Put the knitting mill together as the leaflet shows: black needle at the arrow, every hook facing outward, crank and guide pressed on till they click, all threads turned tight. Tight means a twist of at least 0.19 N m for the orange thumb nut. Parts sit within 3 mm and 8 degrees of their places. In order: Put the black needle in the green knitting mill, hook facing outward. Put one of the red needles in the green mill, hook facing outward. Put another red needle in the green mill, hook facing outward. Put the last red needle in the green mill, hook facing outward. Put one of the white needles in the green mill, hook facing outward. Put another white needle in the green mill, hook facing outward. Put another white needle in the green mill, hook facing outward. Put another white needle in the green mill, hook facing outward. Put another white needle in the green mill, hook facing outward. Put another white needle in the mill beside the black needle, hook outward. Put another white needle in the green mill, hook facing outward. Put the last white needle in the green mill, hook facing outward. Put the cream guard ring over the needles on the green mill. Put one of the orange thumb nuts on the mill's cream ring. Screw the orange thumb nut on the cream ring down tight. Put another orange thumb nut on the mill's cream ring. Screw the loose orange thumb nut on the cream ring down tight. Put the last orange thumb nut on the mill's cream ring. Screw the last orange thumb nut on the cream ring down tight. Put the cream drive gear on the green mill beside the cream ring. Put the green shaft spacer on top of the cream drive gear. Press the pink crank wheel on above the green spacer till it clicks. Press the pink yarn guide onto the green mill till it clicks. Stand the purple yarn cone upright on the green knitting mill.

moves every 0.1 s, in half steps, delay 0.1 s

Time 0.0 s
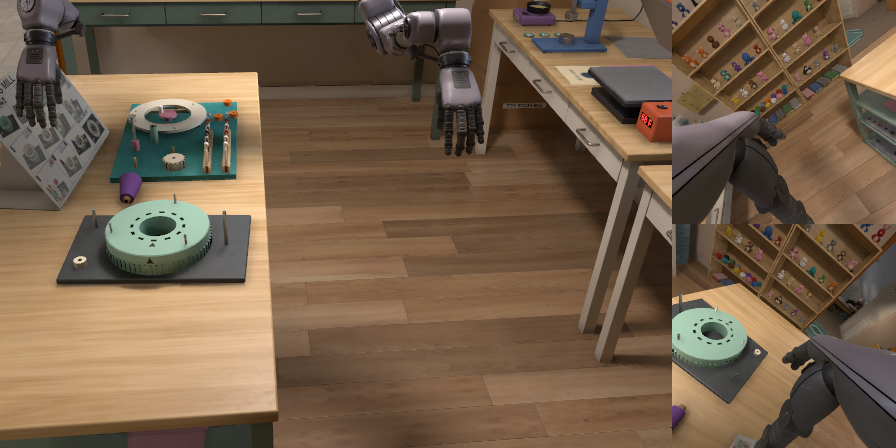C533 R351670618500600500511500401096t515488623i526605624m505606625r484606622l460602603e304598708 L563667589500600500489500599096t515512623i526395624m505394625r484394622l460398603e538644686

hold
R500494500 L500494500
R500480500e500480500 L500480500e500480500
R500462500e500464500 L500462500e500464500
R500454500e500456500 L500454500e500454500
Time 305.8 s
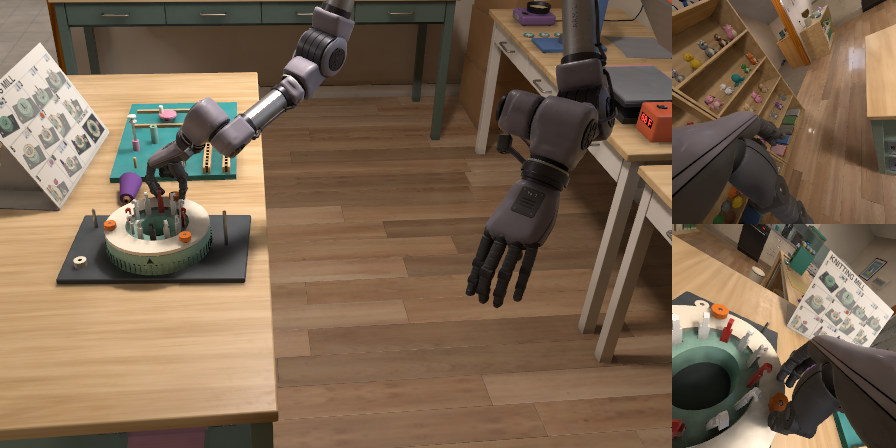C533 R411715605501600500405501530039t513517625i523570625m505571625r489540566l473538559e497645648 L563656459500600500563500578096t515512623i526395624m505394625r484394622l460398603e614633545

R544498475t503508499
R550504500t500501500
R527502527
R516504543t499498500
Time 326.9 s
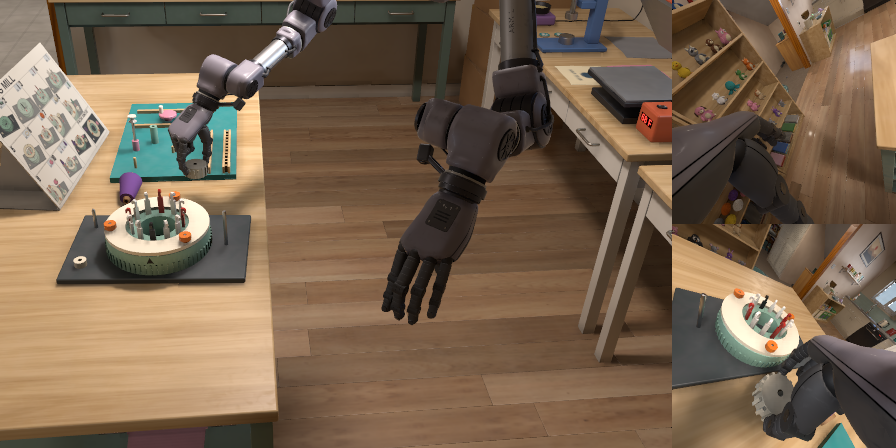C533 R424709629499600500437500423035t515511625i523576625m505544563r488543556l472540551e492638704 L533656450500600500563500578096t515512623i526395624m505394625r484394622l460398603e584633536

R542480412500436497500
R547478401500430497500
R549478397499426498500
R552476395499422498500
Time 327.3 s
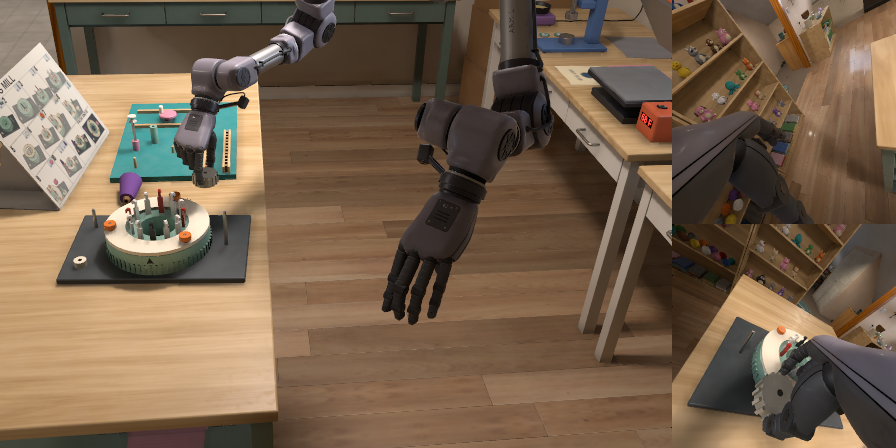C533 R432705610499600501477501403035t515511625i523576625m505544563r488543556l472540551e491645692 L533656449500600500563500578096t515512623i526395624m505394625r484394622l460398603e584633536

R550478399500424497500
R546484407500432497500
R540494419500442497500
R523510453500466497500
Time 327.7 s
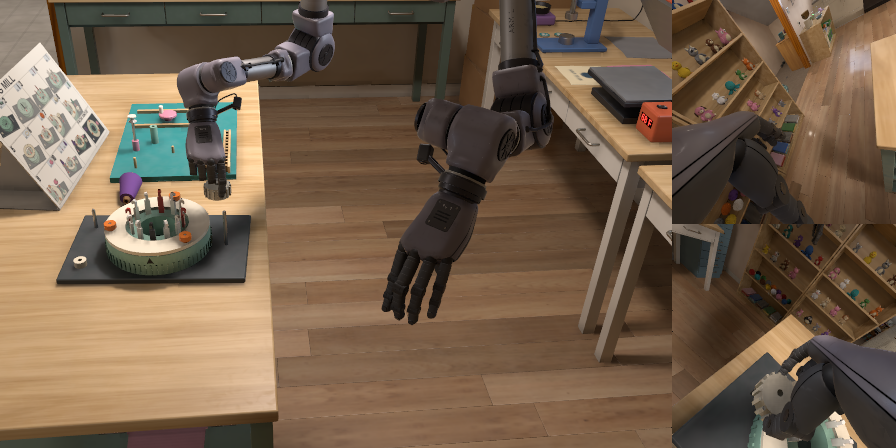C533 R443700590499600500530500405035t515511625i523576625m505544563r488543556l472540551e491651668 L533655449500600500563500578096t515512623i526395624m505394625r484394622l460398603e584633536

R509522478
R502518499
R502508499500500500500
hold
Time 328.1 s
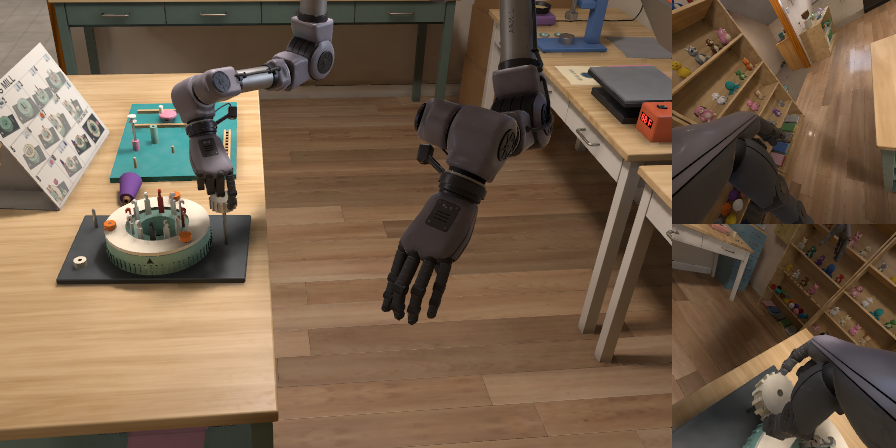C533 R446703583500600500544500410035t515511625i523576625m505544563r488543556l472540551e490651659 L533656449500600500563500578096t515512623i526395624m505394625r484394622l460398603e584633536

R500500500
hold
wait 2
R500502500
R502504499497500500500
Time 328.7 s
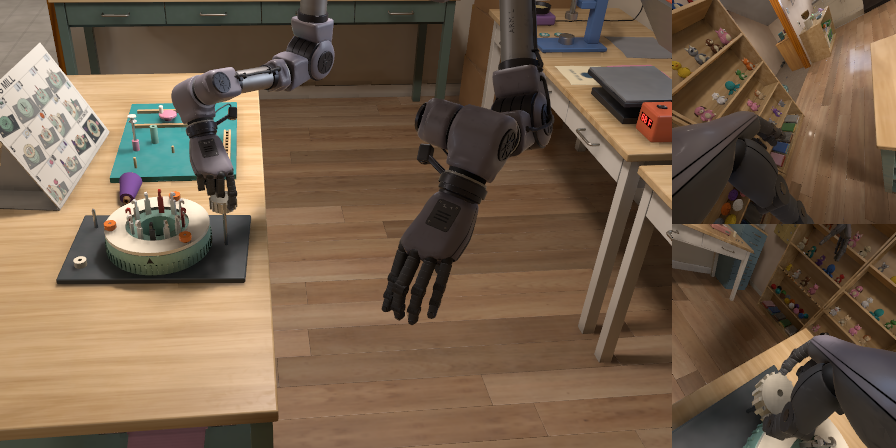C533 R446704583500600500544500410035t515511625i523576625m505544563r488543556l472540551e490651659 L533656449500600500563500578096t515512623i526395624m505394625r484394622l460398603e584633536

R502506499
R502510499498500501500
R500512500
R500512500
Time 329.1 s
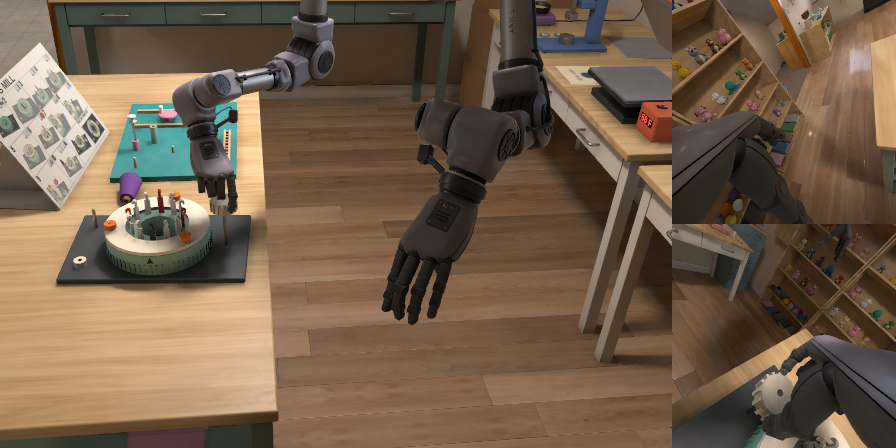C533 R446705583499600499544499410035t515511625i523576625m505545563r488543556l472540551e491651659 L533655449500600500563500578096t515512623i526395624m505394625r484394622l460398603e584633536

R500510500
R500510500
R500508500
hold
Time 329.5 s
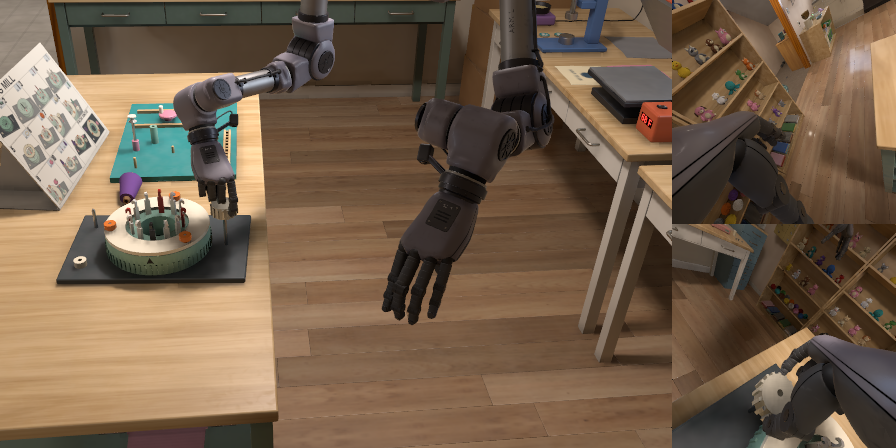C533 R446708583499600499544499410035t515511625i523576625m505544563r488543556l472540551e491651659 L533655449500600500563500578096t515512623i526395624m505394625r484394622l460398603e584633536

hold
hold
R500524500
R500548500
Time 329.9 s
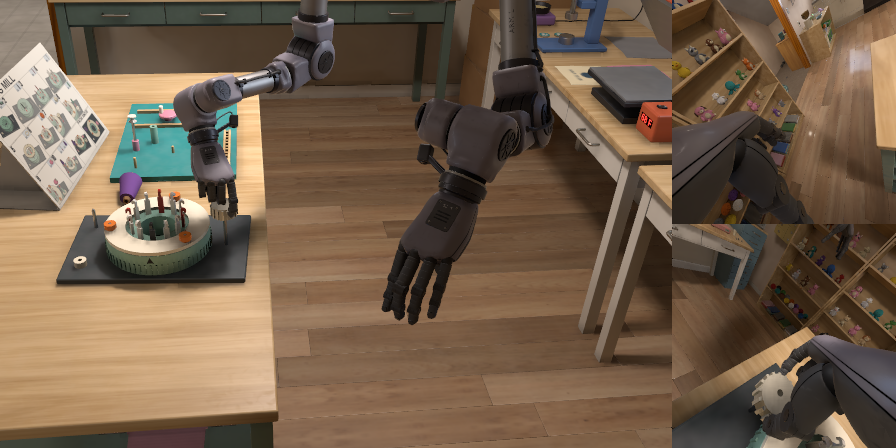C533 R446708583499600499544499410035t516511625i523576625m505544563r488543556l472540551e491651659 L533656449500600500563500578096t515512623i526395624m505394625r484394622l460398603e584633536

R500560500
R500560500
R500556500
R500546500
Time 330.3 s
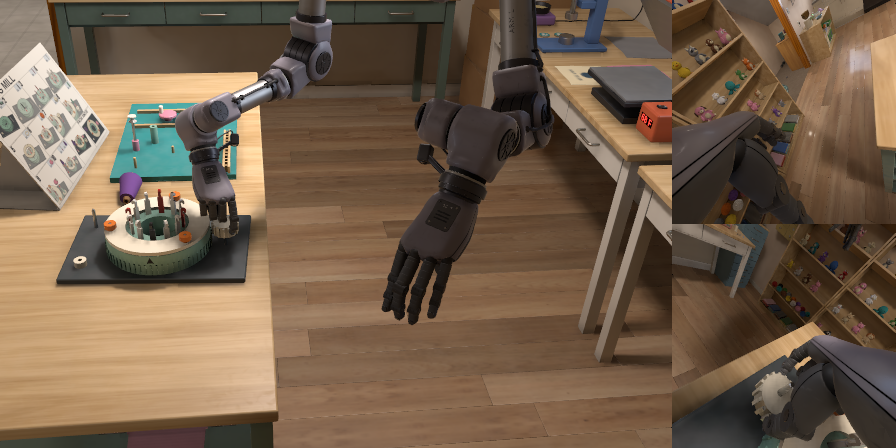C533 R446721583500600499544499410035t516511625i523576625m505545563r488543556l472540551e489651657 L533655449500600500563500578096t515512623i526395624m505394625r484394622l460398603e584633536

R500532500
R501522502
hold
hold
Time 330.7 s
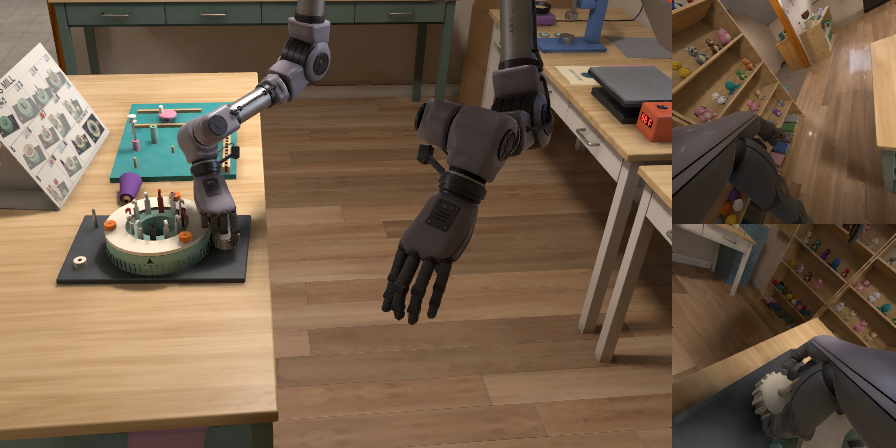C533 R446727583500600499544499410035t515511625i523576625m505545563r488543556l472540551e488651655 L533655449500600500563500578096t515512623i526395624m505394625r484394622l460398603e584633536

R500500500
R500500500
Rt501514499i499487498
Rt501505500i500496500
